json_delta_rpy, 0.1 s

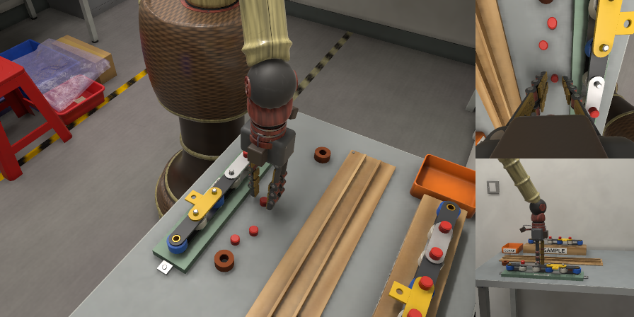R 371 -503 819, -1 0 -100, -98 19 1, 33. Base. Camera 531 -1027 1481, -27 64 -72, 93 37 -1

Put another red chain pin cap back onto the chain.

{"arm": {"position": {"x": 0.4, "y": -0.3, "z": -5.3}}}
